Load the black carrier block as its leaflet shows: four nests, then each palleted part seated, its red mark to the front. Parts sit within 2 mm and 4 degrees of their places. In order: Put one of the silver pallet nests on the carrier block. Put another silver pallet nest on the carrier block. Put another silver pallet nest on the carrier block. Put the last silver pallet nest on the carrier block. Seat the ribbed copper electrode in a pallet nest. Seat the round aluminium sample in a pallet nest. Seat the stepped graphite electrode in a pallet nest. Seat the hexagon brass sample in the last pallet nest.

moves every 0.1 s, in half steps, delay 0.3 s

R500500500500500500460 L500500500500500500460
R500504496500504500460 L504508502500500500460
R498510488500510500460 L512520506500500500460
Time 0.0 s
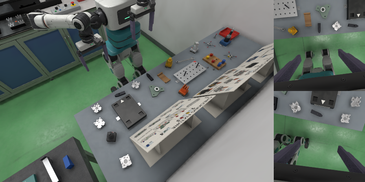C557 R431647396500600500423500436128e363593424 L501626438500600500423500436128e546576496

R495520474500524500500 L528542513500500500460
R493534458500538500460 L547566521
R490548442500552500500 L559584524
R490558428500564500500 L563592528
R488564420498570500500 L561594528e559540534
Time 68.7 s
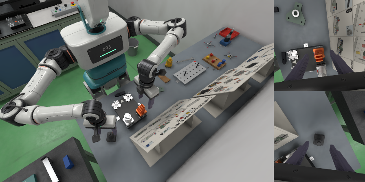C557 R453677300500600499400500503072e378617301 L508665342500600499559499419073e548596410

L557510600502524498500
L549512605504528498500
L545512609504530500500e521520611
L543512609502532500500e511522618
L541512609502532500500
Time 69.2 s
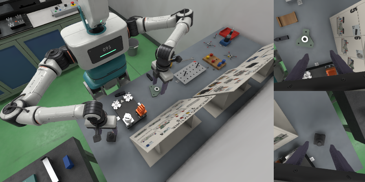C557 R453678300500600500400500503072e378617302 L525666365500600498545499411073e559599433

L541512609502532500500
L543510609502532500500
L543510609504530500500
L543512609504530498500
L543512611502532498500
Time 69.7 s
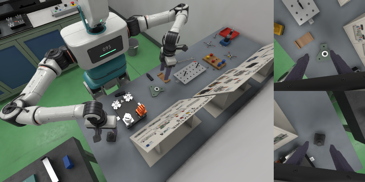C557 R453678300500600500400500503072e378617301 L537670395500600499517499401073e561608467

L543512611502532500500
L543512609504530500500e426554588
L541512603504528500500e428546570
L534512585502524500500e434520558
L526514565502518500500e447496544
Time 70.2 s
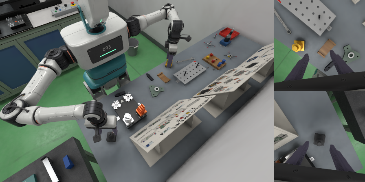C557 R453678300500600500400500503072e378617302 L550673429500600499484499401073e541625504

L517518538502512498500
L508520514
L502514502
L500504500502500500500
hold
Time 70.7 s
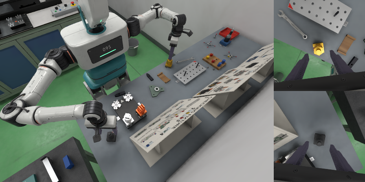C557 R453678300500600500400500503072e378617301 L557677446500600499467499406073e529627514

hold
R500514500
R500532500
R500560498
R500580498
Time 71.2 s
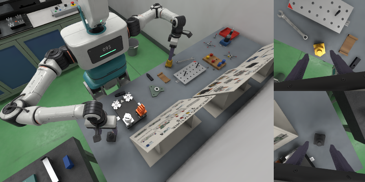C557 R453678300500600499400500503072e378617301 L557678446500600500467500406073e529627514

R498578498
R500564500
R500546500
R500528500500500500467
R500514500
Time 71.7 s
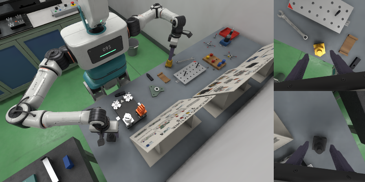C557 R453694300500600500400500503072e378624302 L557678446500600500467500406073e529627514

R500506500
hold
hold
hold
hold
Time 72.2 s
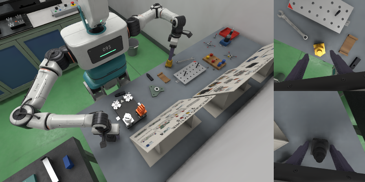C557 R453702300500600500400500503058e378627302 L557678446500600500467500406073e529627514

hold
R500486500
R500468502
R500442510500498500500e496470498 L500500502
R499424524500494500500
R495430548500488500500
R494448574500482500500
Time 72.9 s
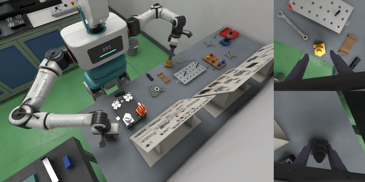C557 R453697300500600500400500503051e378624302 L557678446500600500467500406073e529627514

R501470596500474500500
R513484608500470500500
R531492609502468502500
R545494607502468502500
R555498604502468500500e600492503
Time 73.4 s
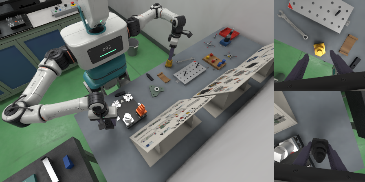C557 R453684319500600499401500486051e381619301 L557678446500600500467500406073e529627514

R559498602502468498500
R559498598502468500500
R557498592500470500500
R546502577500476498500
R534506557502482498500
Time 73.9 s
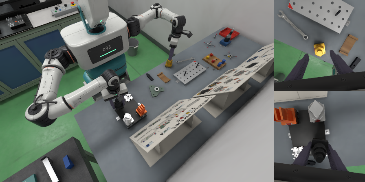C557 R466683348500600499410499456051e410618304 L557678446500600500467500406073e529627514

R519514531502490498500
R508518512
R502512502500498500500
hold
R500496500500500500500
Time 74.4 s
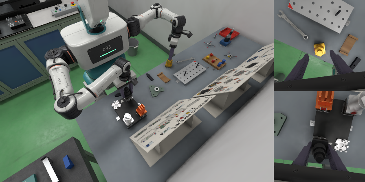C557 R476686364500600499419500441051e425620309 L557678446500600500467500406073e529627514

hold
hold
hold
R500502498
R500506498
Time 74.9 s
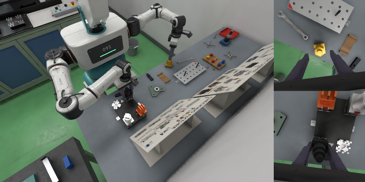C557 R476686364500600499420500441051e425620309 L557678446500600500467500406073e529627514

R500508498
R500506500
R500506500
R500506502
R500508500
R500508500
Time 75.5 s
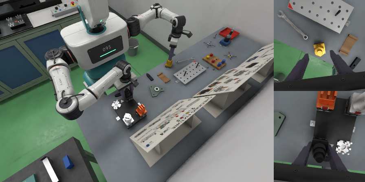C557 R476689364500600499419500441051e425621309 L557678446500600500467500406073e529627514

R500504500
hold
hold
R500498500
hold
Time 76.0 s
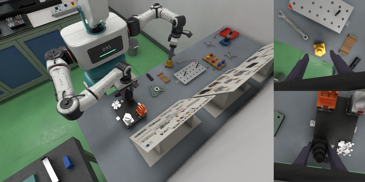C557 R476690364500600500420500441051e425622309 L557678446500600500467500406073e529627514

hold
hold
R500500500500500500515
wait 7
R500488500 L500514500
R500472500 L500532498
R500446500 L500558498
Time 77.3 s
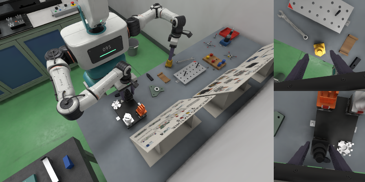C557 R476690364500600500420500441066e425622309 L557678446500600500467500406073e529627514

R500422498 L500578498
R498408486 L500578500e494502504
R495406470 L500564500
R490424440 L500544500
R488448414e439472480 L498526500500498500467
